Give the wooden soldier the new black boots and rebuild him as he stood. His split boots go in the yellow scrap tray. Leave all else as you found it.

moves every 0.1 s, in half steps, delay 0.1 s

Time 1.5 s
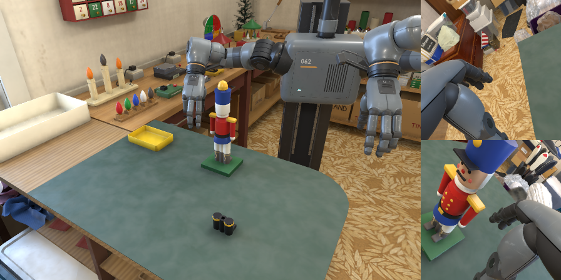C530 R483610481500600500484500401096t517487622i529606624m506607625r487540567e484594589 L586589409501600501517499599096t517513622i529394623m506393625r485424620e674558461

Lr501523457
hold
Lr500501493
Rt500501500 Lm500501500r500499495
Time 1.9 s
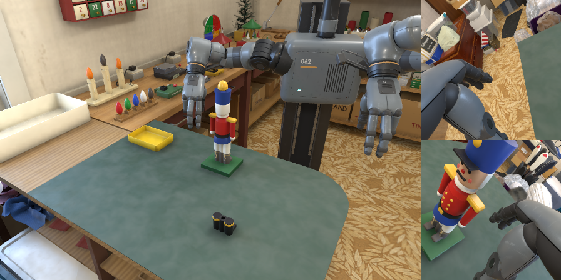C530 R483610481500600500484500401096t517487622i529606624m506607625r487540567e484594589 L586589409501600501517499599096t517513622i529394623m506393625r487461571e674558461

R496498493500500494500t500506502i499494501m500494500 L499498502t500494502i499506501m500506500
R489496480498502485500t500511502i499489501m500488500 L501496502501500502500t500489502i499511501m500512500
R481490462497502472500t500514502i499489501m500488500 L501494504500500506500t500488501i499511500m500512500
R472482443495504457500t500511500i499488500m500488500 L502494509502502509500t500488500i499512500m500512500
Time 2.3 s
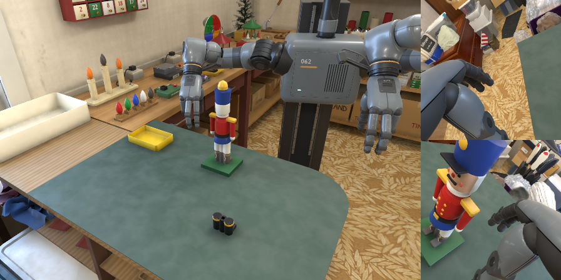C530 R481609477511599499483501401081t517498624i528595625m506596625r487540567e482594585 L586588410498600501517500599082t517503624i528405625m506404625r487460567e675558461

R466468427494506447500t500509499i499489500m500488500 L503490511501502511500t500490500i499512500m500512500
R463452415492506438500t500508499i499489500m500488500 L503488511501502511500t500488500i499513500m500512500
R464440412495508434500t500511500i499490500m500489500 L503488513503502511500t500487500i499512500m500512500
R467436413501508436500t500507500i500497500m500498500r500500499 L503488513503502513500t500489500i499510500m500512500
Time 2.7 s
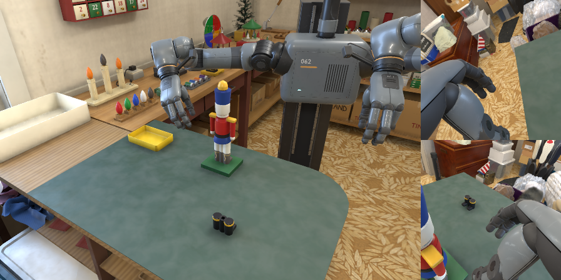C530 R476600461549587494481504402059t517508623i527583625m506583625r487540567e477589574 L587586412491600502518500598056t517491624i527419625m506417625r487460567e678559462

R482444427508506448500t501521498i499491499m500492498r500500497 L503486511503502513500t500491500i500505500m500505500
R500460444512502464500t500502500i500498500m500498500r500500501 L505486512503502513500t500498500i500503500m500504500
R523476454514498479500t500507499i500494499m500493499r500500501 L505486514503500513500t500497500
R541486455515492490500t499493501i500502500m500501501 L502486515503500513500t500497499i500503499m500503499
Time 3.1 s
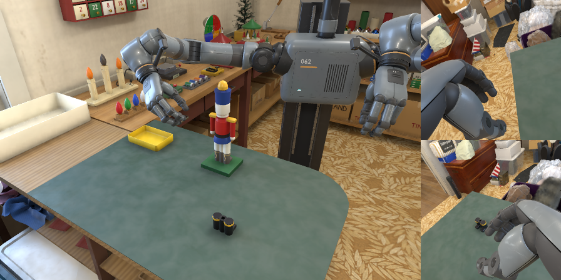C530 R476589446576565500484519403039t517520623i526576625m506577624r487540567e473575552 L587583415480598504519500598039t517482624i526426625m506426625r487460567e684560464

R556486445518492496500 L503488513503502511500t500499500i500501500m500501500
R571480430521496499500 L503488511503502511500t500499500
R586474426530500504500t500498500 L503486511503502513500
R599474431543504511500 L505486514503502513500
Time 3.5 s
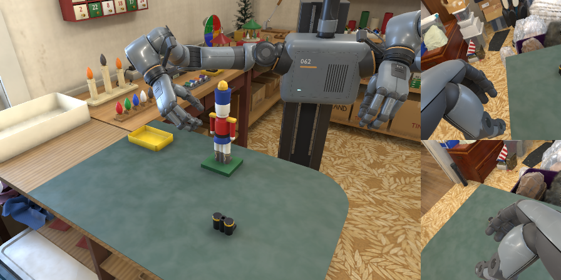C530 R491585432577562515488537408045t516516624i526578624m506578625r487540567e474578531 L587580418471596506521500598036t517480624i526427625m506427625r487460567e687562466

R607474442546508523500 L504488516503502513500
R614474454543510532500 L505486514503502513500
R616470469536512543500 L503486513503502513500
R615462481532516550500e559438418 L503484513503502513500
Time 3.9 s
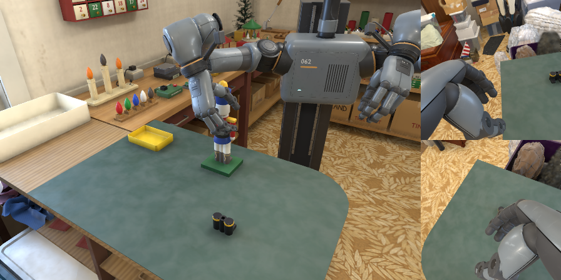C530 R512581423566569531474560424046t517515624i526578624m506578625r487540567e481574512 L587578421463593509522500598036t517479624i526427625m506427625r487460567e690563467

R608456490523518552500e560416439 L502484515503502511500
R600454496511518551500e559410458 L502486515503502511500
R598454499500520548500e560410470 L502484515503502513500
R604452497491522547500e572402478 L500484515503502513500
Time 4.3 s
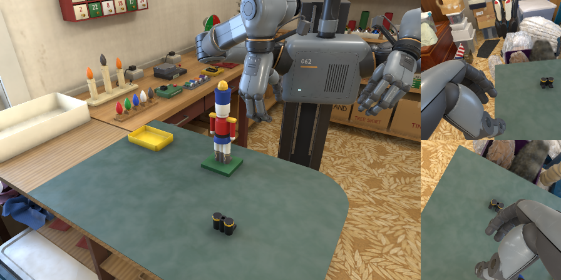C530 R534572421540585534441553439046t517515624i526578624m506578625r487540567e494558498 L588574424455589511523499597036t517479624i526427625m506427625r487460567e694564469

R598454504485528548500e578400488 L500486515503502513500
R580458517485536550500e577410500 L505486514503500513500
R549464532486546546500e573412513 L502486515503500513500
R516466541486554538500e567406537 L498484516503502513500
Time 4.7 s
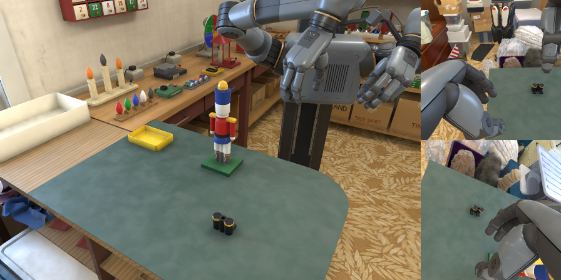C530 R553563422512597519414520453046t517515624i526578624m506578625r487540567e511537495 L588571427447583513524500597036t517479624i526427625m506427625r487460567e697565471

R485462550485560527500e557408557 L498484514503502511500
R467458555485564517500e550416567 L500484515503502511500
R457454561486566507500e545428572 L500484516503502513500
R449450565487566501500e539438577 L500484515503502513500
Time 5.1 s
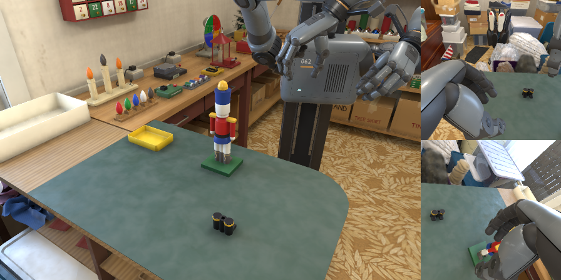C530 R547554435500600504400499503046t517515624i526578624m506578625r487540567e526514510 L587567431438577516525500597036t517479624i526427625m506427625r487460567e700567474

R444450562492558500500e535450571 L501484513503502511500
R442454555496542499500e531460562 L499488512502502509500
R449464542500526500500e528472549 L497490510502502509500
R466474528502516501500e523484531 L498494506
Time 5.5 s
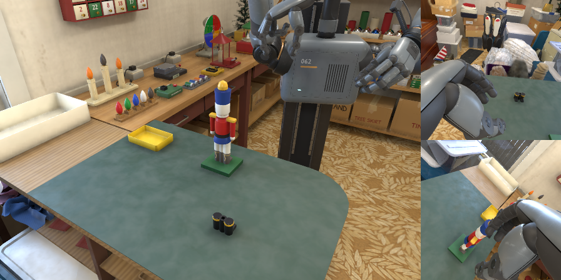C530 R537545446501600499406501535046t517515624i526578624m506578625r487540567e531506522 L587564433433572518527500596036t517479624i526427625m506427625r487460567e702568475

R482484514e515492514 L501496502501500502500
R493494504502502501500e507496504
hold
hold
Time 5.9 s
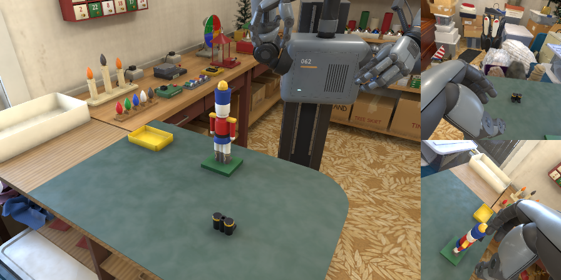C530 R533542449500600500408501540046t517515624i526578624m506578625r487540567e534504526 L587563434432571519527500596036t517479624i526427625m506427625r487460567e703568475

B500500499
L500500500 B502500490
B504500473
R496502499 B507500454
L492502498 B509499441
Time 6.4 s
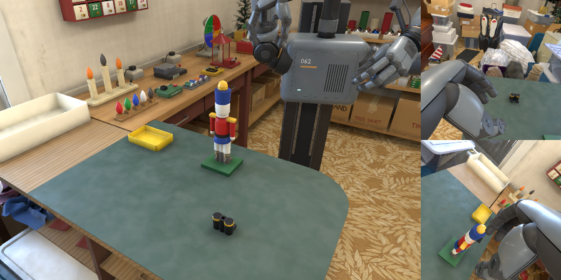C530 R530542450500600500410500543046t517515624i526578624m506578625r487540567e534504527 L584563434432571521530500595036t517479624i526427625m506427625r487460567e700568472

R492502500 B510499437
L496500501 B509499441
R501498502 B508500453
B506500468
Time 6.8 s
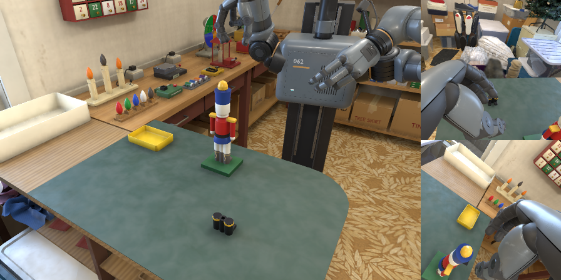C530 R509542461501600500419500558046t517515624i526578624m506578625r487540567e528504537 L559563435438571533547500588036t517479624i526427625m506427625r487460567e681568451

R506498500 L506498500 B502500486
R505500497
L506498502
hold
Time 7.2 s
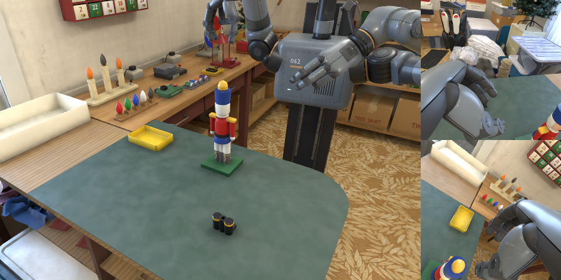C530 R504542466501600500423500563046t517515624i526578624m506578625r487540567e526504540 L551563437440571537552500585036t517479624i526427625m506427625r487460567e674568445

hold
hold
hold
hold
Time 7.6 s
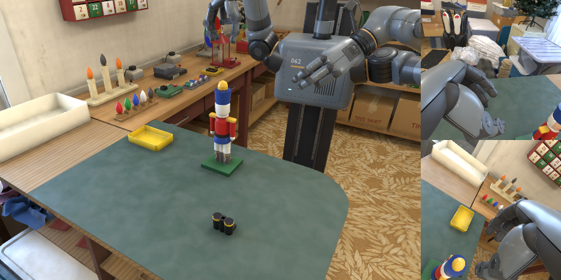C530 R504542465500600500422500563046t517515624i526578624m506578625r487540567e526504540 L552563437440571537552500586036t517479624i526427625m506427625r487460567e675568446

hold
R500508500e500510500 L500508500e500510500
R500526500e500526500 L500526500e500526500
R500540500e500538500 L500540500e500538500
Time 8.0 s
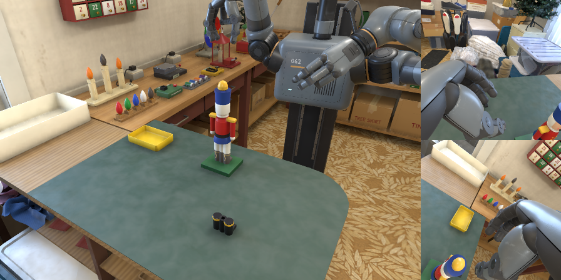C530 R504543466500600500422500563046t517515624i526578624m506578625r487540567e526504540 L552564437440571536552500586036t517479624i526427625m506427625r487460567e675569446

R500544500e500542500 L500544500e500542500
R500538500e500542500 L500540500e500540500
R500526500e500532500 L500526500e498530499
R499512502e500516500 L500510500
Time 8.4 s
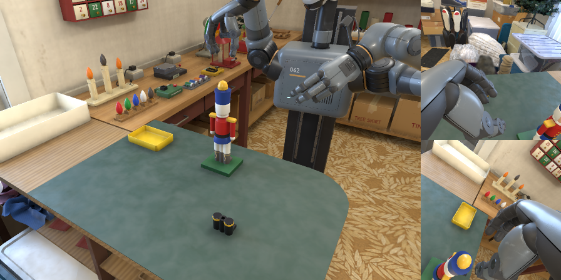C530 R504552466500600500422500563046t517515624i526578624m506578625r487540567e526513540 L552573437440571537552500586036t517479624i526427625m506427625r487460567e675578446

hold
hold
hold
hold
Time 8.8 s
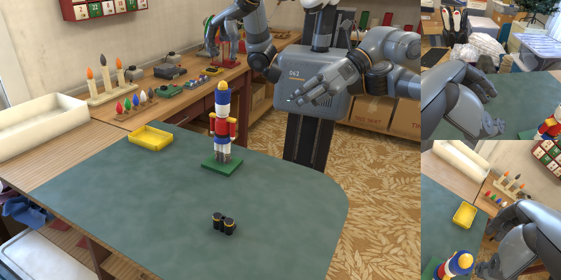C530 R504553466500600500422500563046t517515624i526578624m506578625r487540567e526515540 L552574437440571537552500586036t517479624i526427625m506427625r487460567e674580446

R501516498t500501500e488504499
R502532499m500499500e473508499
R500540500i500499500e465510499
R500542500i500500501e465512499
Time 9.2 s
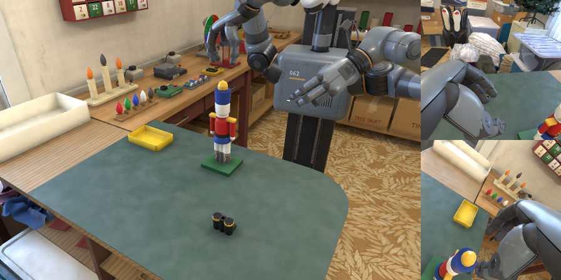C530 R505558465500600500422500563045t517516624i526578624m506577625r487540567e524516540 L552574437440571537552500586036t517479624i526427625m506427625r487460567e674580446

R500544500t500505499i500498500m500498499
R500544500500502500500t500502500m500499500
R499542502t500505500i500497500m500497500
R499542502t500499500i500499500m500501500
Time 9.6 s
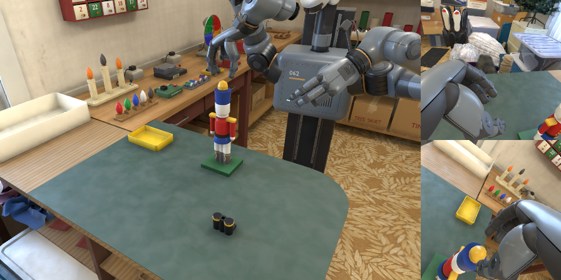C530 R504568465500600500423500564040t517519623i526576625m506576624r487540567e518518540 L552574437440571537552500586036t517479624i526427625m506427625r487460567e674580446

R499538502t500499500m500499500 L499500502
R500530500t500502500i500497500m500497500
R502518501t500504500i500495500m500495500
Rt500505500i500495500m500495500
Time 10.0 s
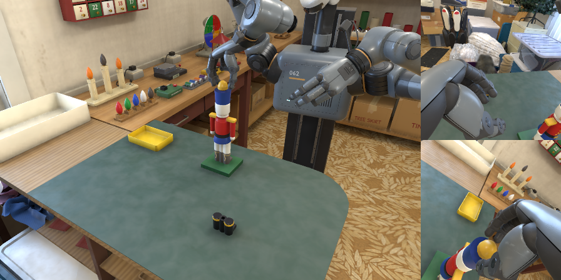C530 R504575466500600500423500564037t517520624i526573625m506573624r487540567e517519539 L552574437440571537552500586036t517479624i526427625m506427625r487460567e675580446

Rt500504500i499495500m500495500
R500500500t500504500i500495500m500495500 L500500500
Rt500504500i500499500m500495500
Rt500504500m500501500
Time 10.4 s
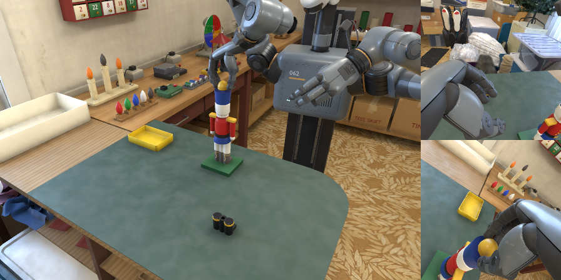C530 R504576466500600500423500564026t517525624i525568625m506568625r487540567e517519539 L552574437440571537552500586036t517479624i526427625m506427625r487460567e675580446

Rt500501500m500501500
Rt501510497i499492498m500494498r500500499
Rt502521493i499486496m500487495r500500497
Rt502521493
Rm500489496r500500497
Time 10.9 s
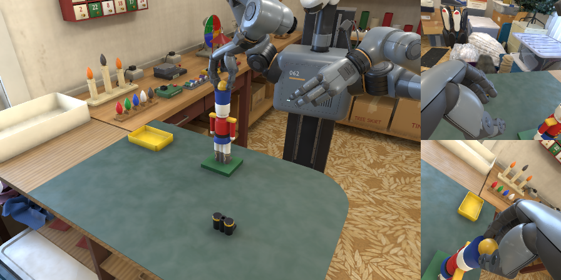C530 R504576466500600500423500564021t517528623i525567624m506566624r487540565e517519539 L552574437440571537552500586036t517479624i526427625m506427625r487460567e675580446

Ri499488497r500500497
R500498500500496500500r500500497
R502500499500478500500r500500497e476508512
R502500499500460500500
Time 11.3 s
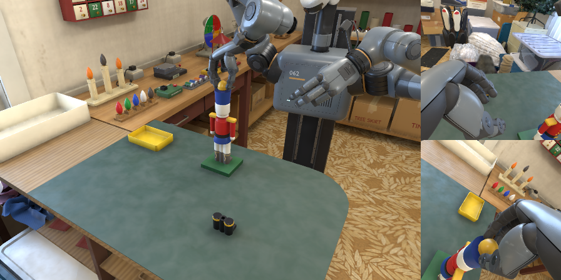C530 R504576466500600500421500561021t517529623i525567625m506566624r487540561e516519539 L552574437440571537552500586036t517479624i526427625m506427625r487460567e675580446

R500500500500452500500t502523492i499486496m500488495r500501497e458514532 L500500500
R502500499500452500500t503526490i499484495m500486494e451520530
R502500499500470500500t502520493i499487496m500489496r500501498
Rt502521493r500501499
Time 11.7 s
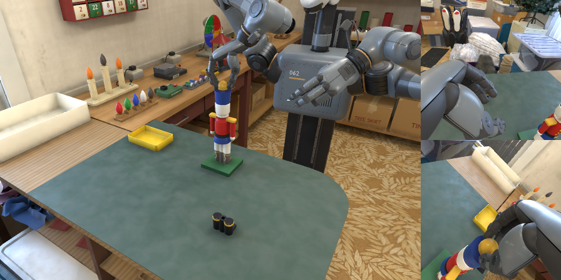C530 R504576466500600501405500532021t517529623i525567625m506566624r487541558e507522545 L552574437440571537552500586036t517479624i526427625m506427625r487460567e675580446

Rt502520494r500501499
Rt502521493r500501499
Rt503524492i499485496m500487495
Rt503527490i499484495m500485494
R501500498498494499500t504529489i499483495
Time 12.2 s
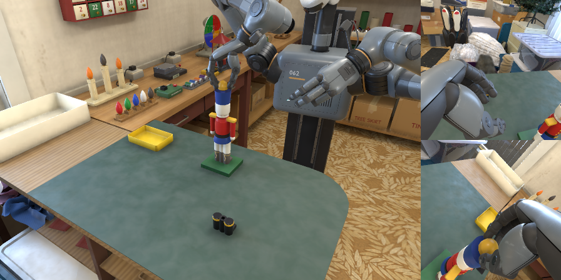C530 R505576466500600500405500530021t517529623i525567625m506566624r486543556e506523546 L552574437440571537552500586036t517479624i526427625m506427625r487460567e675580446

R502500499498482499500
R502500499500464500500t504528489
R503500497500444500500e452532533
R503500497500424500500
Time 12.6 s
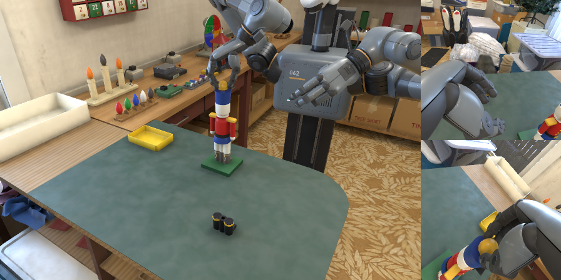C530 R505576466500600500401500516021t516529623i525567625m506566624r486543556e503524549 L552574437440571537552500586036t517479624i526427625m506427625r487460567e675580446

R502502499500406500500t503526490i499484495m500486494e426566559
R502502499498396499500t504527490
R502500501499392498500t504528489i499483495m500485494
R502500501501390498500
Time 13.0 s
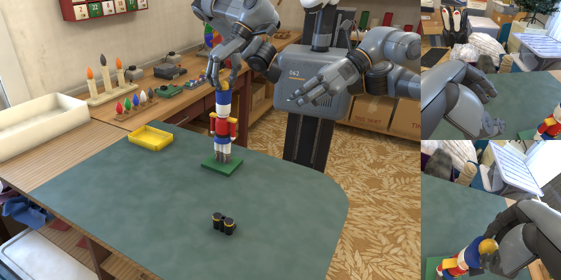C530 R505575466500600500413500451021t516529623i525567625m506566624r486543556e489537561 L552574437440571537552500586036t517479624i526427625m506427625r487460567e675580446

R502500501500392500500
R504500501498392499500
R504500501498390499500
R501500502498390499500e498508506
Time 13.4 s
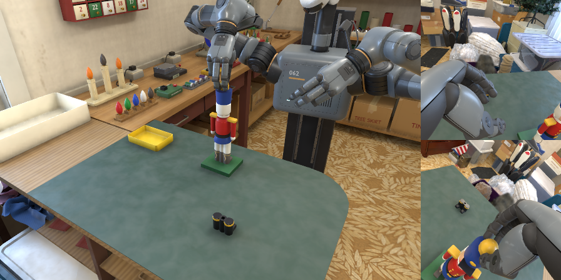C530 R505575466500600501477501403021t516529623i525567625m506566624r486543556e482551573 L552574437440571537552500586036t517479624i526427625m506427625r487460567e675580446

R499500502498392499500
R502500501498392501500
R502500501499390502500
R504500501500396500500
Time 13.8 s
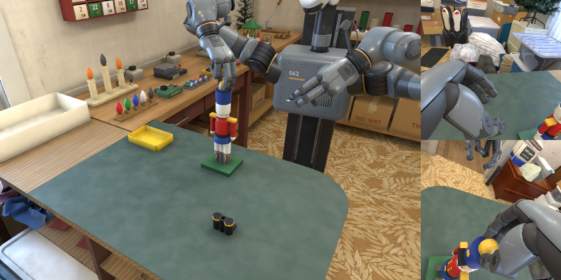C530 R504575466500600500556500417021t516529623i525567625m506566624r486543556e481550570 L552574437440571537552500586036t517479624i526427625m506427625r487460567e675580446

R504500501501412498500e508476432
R503500503500430500500t503517495i499491497m500492497
R505500503500452500500t500502500i500499500m500499500
R505500503502470501500t500499500i500501500m500501500
